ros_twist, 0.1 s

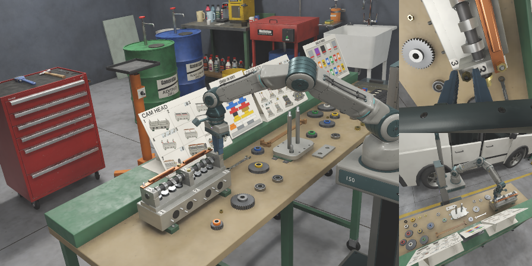R 398 -521 184, 0 1 -100, -23 -97 -1, 21. Base. Camera 1462 513 906, -63 -67 -40, -70 71 -9

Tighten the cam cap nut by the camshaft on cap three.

twist: {linear: {x: -0.002, y: 0.001, z: 0.004}, angular: {x: -0.04, y: 0.02, z: 0.50}}
gripper: {position: 0.027}
cmd_vel: {linear: {x: 0.000, y: 0.000}, angular: {z: 0.00}}
